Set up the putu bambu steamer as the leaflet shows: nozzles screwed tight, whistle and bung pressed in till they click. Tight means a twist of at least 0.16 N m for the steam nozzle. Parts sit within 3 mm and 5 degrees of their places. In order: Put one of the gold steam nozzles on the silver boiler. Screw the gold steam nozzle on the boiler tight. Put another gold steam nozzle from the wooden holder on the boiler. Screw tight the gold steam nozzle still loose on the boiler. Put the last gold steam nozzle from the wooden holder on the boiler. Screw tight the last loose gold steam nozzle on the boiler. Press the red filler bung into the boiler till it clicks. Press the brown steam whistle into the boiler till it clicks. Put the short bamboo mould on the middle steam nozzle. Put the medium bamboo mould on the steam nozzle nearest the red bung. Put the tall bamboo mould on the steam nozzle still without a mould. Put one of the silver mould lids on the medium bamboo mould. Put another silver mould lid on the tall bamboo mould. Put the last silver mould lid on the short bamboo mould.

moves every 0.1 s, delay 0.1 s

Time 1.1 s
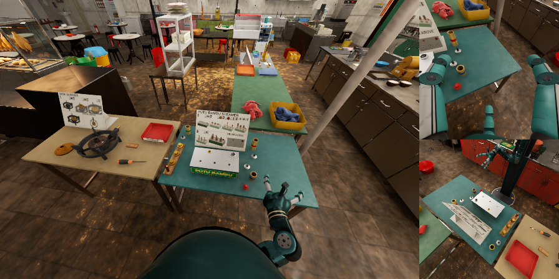C546 R576653313554553565557534425148t500416653i573542653m427542653e497649238

hold
R494503503498498502500t500506500i495497500m505497500
R486508509494495504500t500512500i490494500m510494500
R478512515490493506500t500511500i490494500m510494500
R471516518488491508500t500509500i491495500m509495500
R468518519487489509500t500506500i491495500m509495500
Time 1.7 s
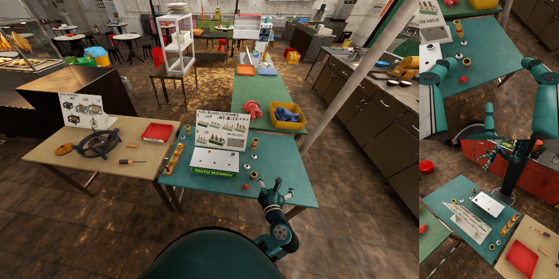C546 R568657317545563563561530426128t500427653i563536653m437536653e498649239

R468518520486489509500t500505500i491495500m509495500
R468517520485489508500t500505500i491495500m509495500
R468517520485489508500t500507500i491495500m509495500
R468518520485489507500t500508500i490495500m509495500
R468518521485489506500t500508500i490494500m510494500
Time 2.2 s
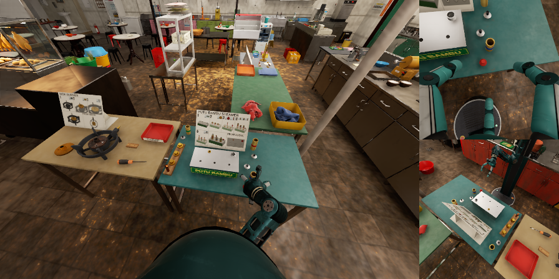C546 R551667327523584550571521433102t500437653i550529653m450529653e505649245

R467518521486488506500t500508500i490494500m510494500
R467518521486488505500t500508500i490494500m510494500
R466519522486488504500t500508500i490494500m510494500
R463521524487488502500t500508500i489494500m511494500
R463520523487488502500t500511500i491495500m510494500
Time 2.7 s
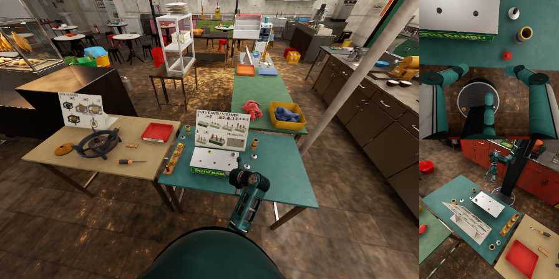C546 R532678338507596528583510445071t500450653i535520653m465520653e510646258

R467518520486490503500t500512500m505497500
R474515517485492503500t500513500m503498500
R479512514485494502500t500502499i497498499m503498499
R486507509489496502500t500505498i492495497m508495497
R495502504495498501500t500504500i499500500m501500500
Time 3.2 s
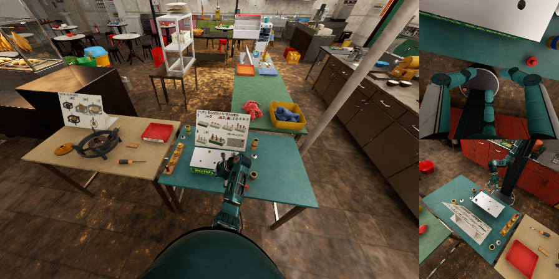C546 R517687347501600502590500457049t500463652i527515652m473515652e511640275

Rt500506499i496498499m504498499
Rt500509498i491495497m509495497
R500500499t500501501i503502501m497502501
Rt500499501
B501500501
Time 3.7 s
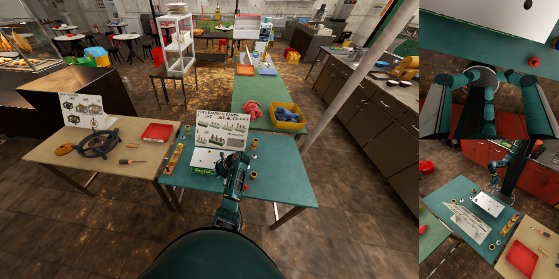C546 R516687348500600500591500458036t500471652i521512651m478512651e511638279

B507500508
B516500521
R499501502 B528501536
B538502550
B546503560
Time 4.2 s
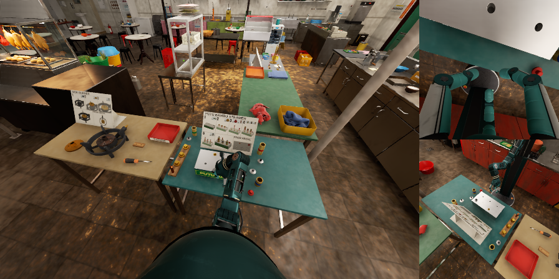C546 R516686348500600501591500458046t500469652i527516653m473516653e512638278

R498502503 B552503566
B556504571
B558504574
B557504573
B554503568
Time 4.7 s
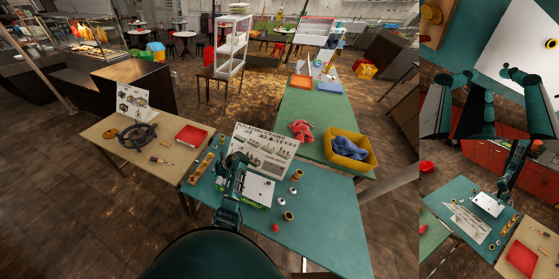C546 R516687348500600500591500458046t500469652i527516653m473516653e512638275

B549503562
R500499499 B542502553
B533502542
B522501528
R501498497 B511501513
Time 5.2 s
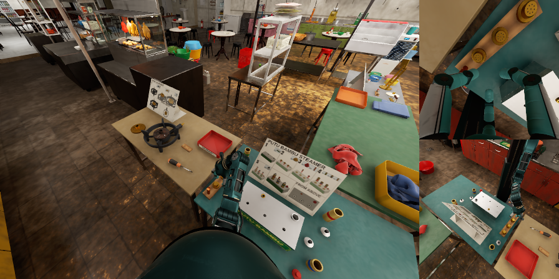C546 R516687347500600500591500458046t500469652i527516653m473516653e512638276

R502498497
hold
hold
hold
hold
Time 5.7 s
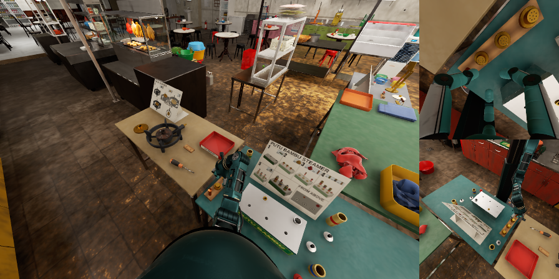C546 R516687348500600500591500458046t500469652i527516653m473516653e511638279

B500500500
hold
hold
hold
hold
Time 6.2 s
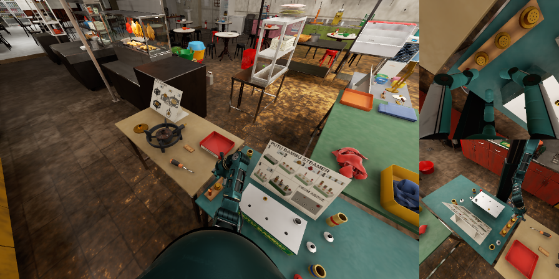C546 R516687348500600500591500458046t500469652i527516653m473516653e511638279

hold
R496508501i499499499m501499499
R492516502t500504499i493496498m507496498
R488525503t500502500i498499500m502499500
R486531504t500503499i497498499m503498499
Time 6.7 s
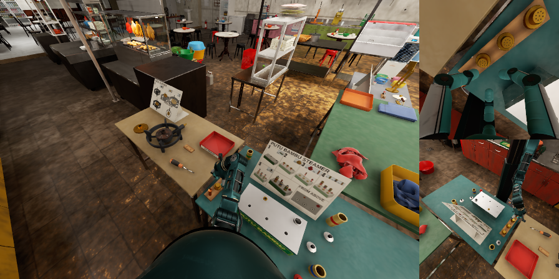C546 R514691348500600500591500458040t500470652i524514652m476514652e510639278

R489536503t500508498i491495497m509495497
R493536502t500501500i499499500m501499500
R497530501t500504499i494496498m506496498
R499521500t500497502i505503502m495503502
R500511500
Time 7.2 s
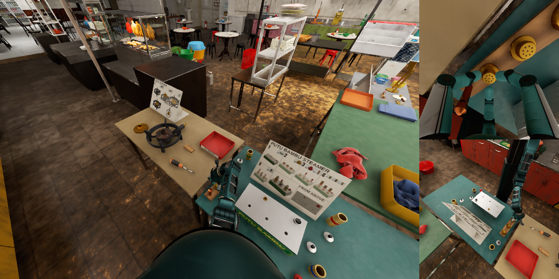C546 R510709349500600499591500458029t500475651i519511650m481511650e509638279

Ri506503502
Rt500499500
hold
Rt500503500i498499500m502499500
Rt500505500i496498500m504498500
hold
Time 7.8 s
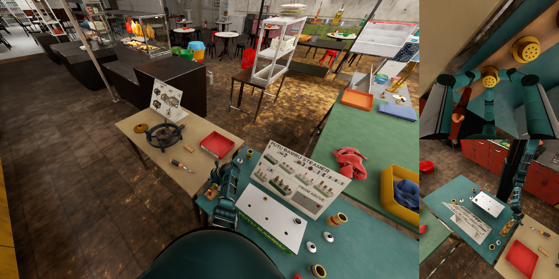C546 R510711349500600500591500458038t500473652i524514652m477513652e509638280

Rt500505500i496498500m504498500
Rt500501500i496498500m504498500
Rt500504498i496497498m504498498
Rt500509495i489494494m511494494
Rt500515493i483490490m517490490
R500500500i483490491
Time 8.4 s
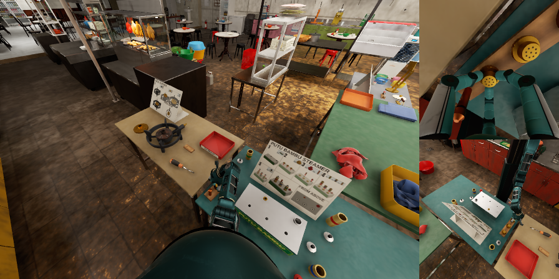C546 R510711349500600500591500458027t500478652i519511652m481511652e509638280

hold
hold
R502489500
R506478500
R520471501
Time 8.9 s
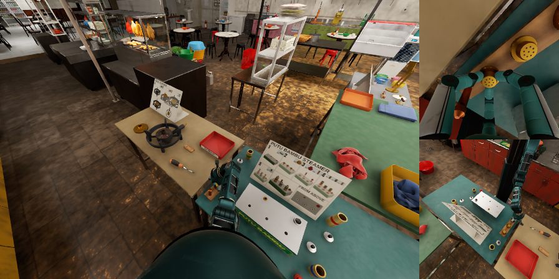C546 R511708349500600500591500458025t500479651i518511651m482510651e509638279

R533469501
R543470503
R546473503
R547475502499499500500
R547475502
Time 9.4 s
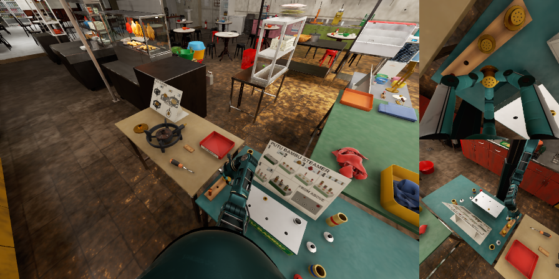C546 R530693350500600500591500458025t500479651i518511651m482510651e517635282

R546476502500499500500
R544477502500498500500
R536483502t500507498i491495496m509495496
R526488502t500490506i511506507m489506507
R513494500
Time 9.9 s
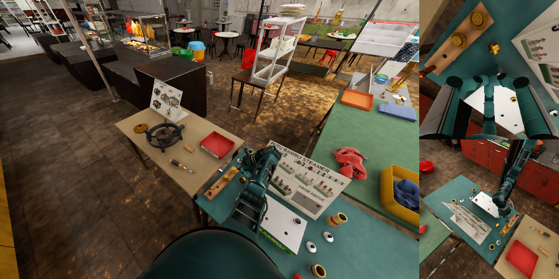C546 R552682351499600500592501460000t500491647i507504646m494504646e531624289

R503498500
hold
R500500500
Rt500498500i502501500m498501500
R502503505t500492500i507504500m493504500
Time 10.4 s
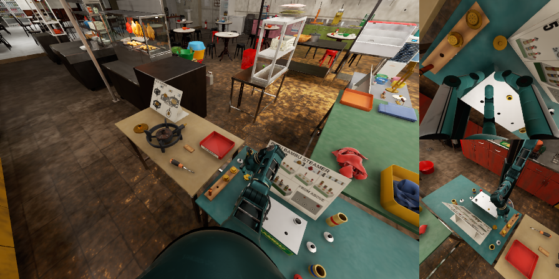C546 R555681351500600500592500461022t500481653i517510652m483510652e533622290

R504507511500502500500t500487500i511506500m489507500
R504508512501513500500t500483500i515508500m485508500
R503507511503526499500t500486500i513507500m487507501
R503506509504532499500
R503505508504532499500
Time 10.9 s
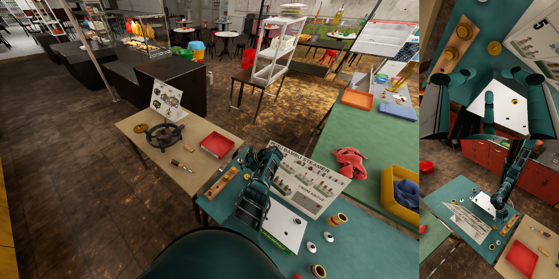C546 R556684356500600502579501439059t500462653i532519652m468519652e533621290

R503505508504532499500
R502506509504533500500
R503506509505533500500
R503506509505533500500
R502506509505532501500
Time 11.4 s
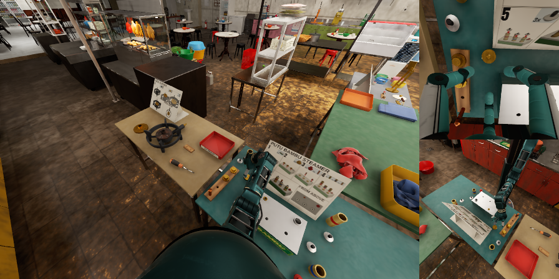C546 R558687361504600508530507405064t500460653i535520652m465520653e527630284

R503506509505531501500
R503506509504525501500
R503506509503516501500
R502504506501508500500
R501502503
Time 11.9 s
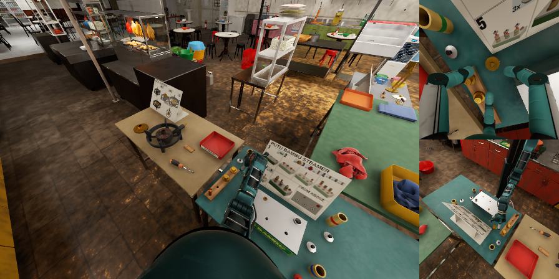C546 R560690366506599513486513402064t500460653i535520652m465520653e522632284

hold
hold
hold
R500504500e499505499
R500513500e500513499
R500521500e500520499
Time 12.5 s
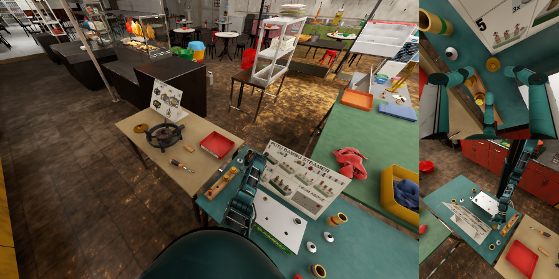C546 R560690367506599512485513402064t500460653i535520652m465520653e522632284

R500524500e500523499
R500524500e500523499
R500520500e500522499
R500512500e500516499
hold
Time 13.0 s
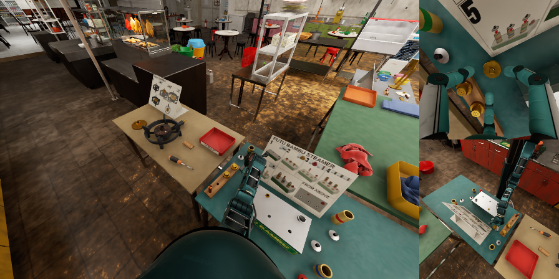C546 R560691366506599512485513402064t500460653i535520652m465520653e522632284

hold
hold
hold
hold
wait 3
R501506499t500502500i499499500m502499500
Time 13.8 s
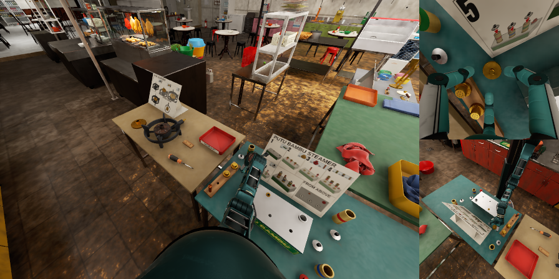C546 R560690367506599512485513402064t500460653i535520652m465520653e522632284

R503513499t500506499i493496499m507496498
R504519499t500502500i498499500m503499500
R503523500t500504499i495497499m505497499
R501521500t500500501i501500500m499501500
R500516500m499501500
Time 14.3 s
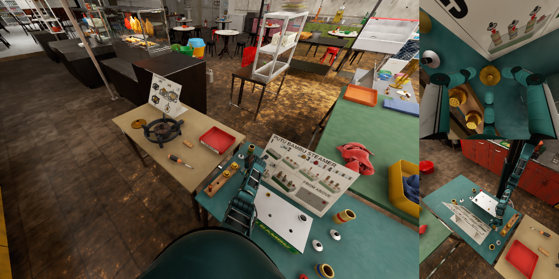C546 R561698366506599512485513402055t500463652i531518652m469518652e523631285

R500508500t500499500
hold
R500500500
hold
Rt500502500i499499500m502499500
Rt500504500i497498500m504498500
Rt500504500
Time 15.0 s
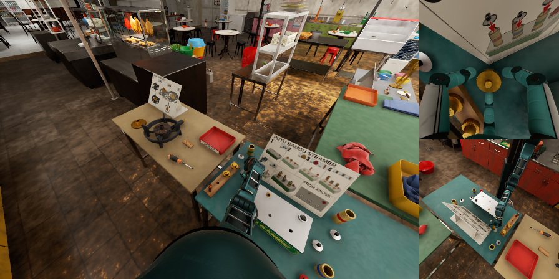C546 R561702366506599512485513402056t500464652i531518652m469518652e524630286

Rt500504500i497498500m504498500
Rt500504500i497498500m504498500
Rt500504500i497498500m504498500
Rt500499500i497498500m499500500
Rt500503499m503498499
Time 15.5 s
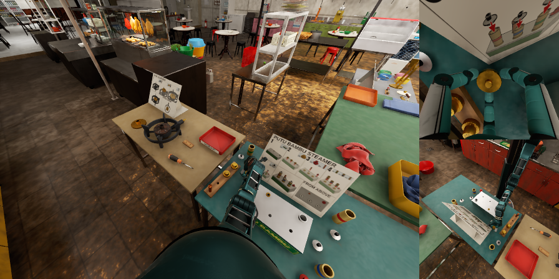C546 R561702366506599512485513402046t500469653i527516652m473515653e524630286

Rt500509497i491495497m511494496
Rt500515495i484491493m518489492
Rt500516494i482490492m519489491
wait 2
R500488500
R500476499
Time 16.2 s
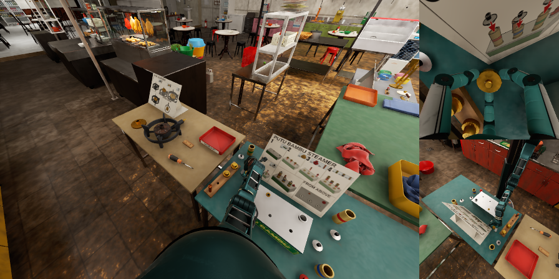C546 R561702366506599512485513402042t500470652i526515652m475514652e524630286

R501463495501500497500
R503455488502499494500
R505453479502498490500
R508458471501498487500
R511468464499498484500
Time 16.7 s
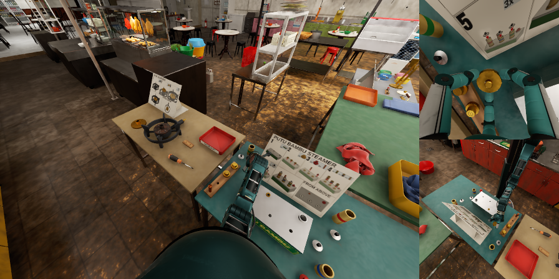C546 R563683361515598515488517402042t500470652i526515652m475514652e520636278

R512476461497498483500
R513484459494499484500
R514490458490499485500
R514494458487500486500
R513497460485500488500
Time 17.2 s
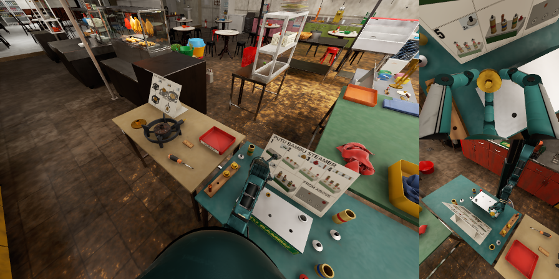C546 R570671341541591509496512401042t500470652i525515652m475514652e513644265

R513498461483501490500
R513499461483501491500
R514500461484502491500
R514503460484502491500
R513506460484503491500
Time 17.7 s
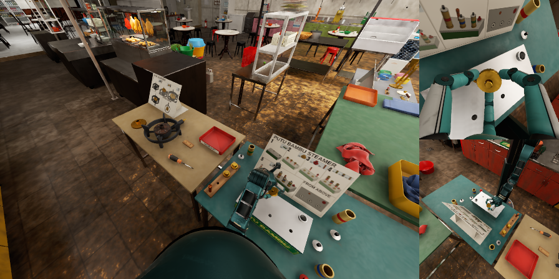C546 R577669319558580484494485401042t500470652i525515652m475514652e510646259

R512509462485503491500
R509514472488503494500
R506516482492502496500
R503510492
hold
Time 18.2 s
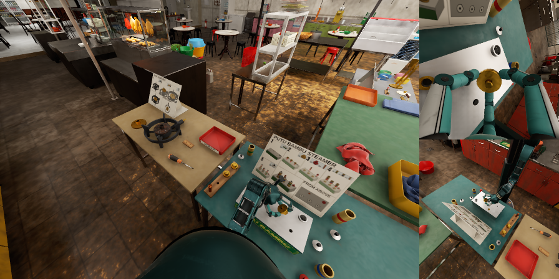C546 R583675301566566464486464408042t500470652i525515652m475514652e507647253

R499500500500500500500
hold
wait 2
R500503501
R500507501
R500508500
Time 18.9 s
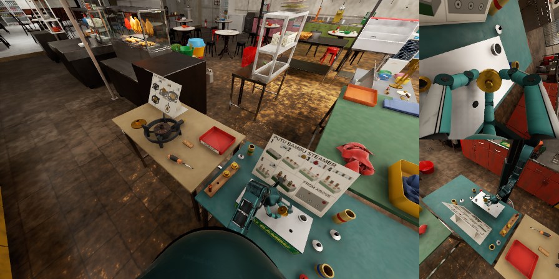C546 R583677301566566464486463408042t500470652i525515652m475514652e507648252

R500507500
R500504500m517489492
hold
R499501500
hold
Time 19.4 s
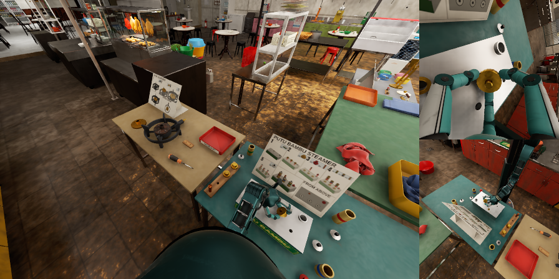C546 R583680301566566464486463408042t500470652i525515652m475514652e506648252

R500500500m517489492
Rm517489492
Rt500511497i487492495m513491495
Rt500504499i495497499m505497499
Rt500499500i501500500m499500500
Rt500499500i501501500
Rt500498500i501501500m499501500
Rt500498500i502501500m498501500
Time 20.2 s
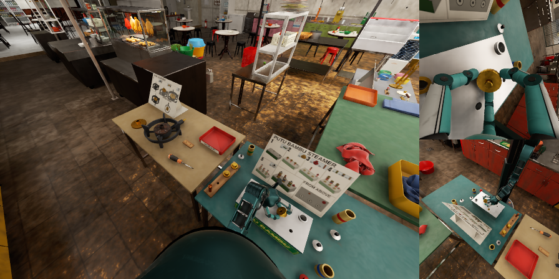C546 R583680301566566464486463408046t500468652i527516652m473515652e507648252

Rt500495500i504502500m495503500
Ri504502500m494503500
Ri503502500
Rt500498500m498501500
R500500500t500498500i501501500
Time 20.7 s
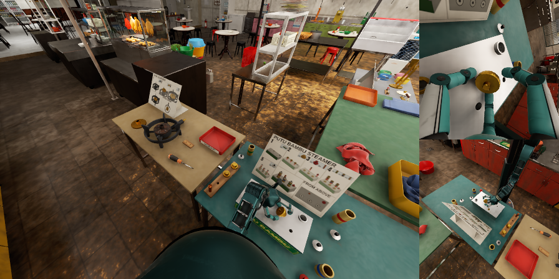C546 R583680301566566464486463408057t500464652i531518652m468519652e506648252

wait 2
R499499500
R498498501t500498501
R496496502t500499500
R494493503t500501500
R493491504t500501500
R493489504
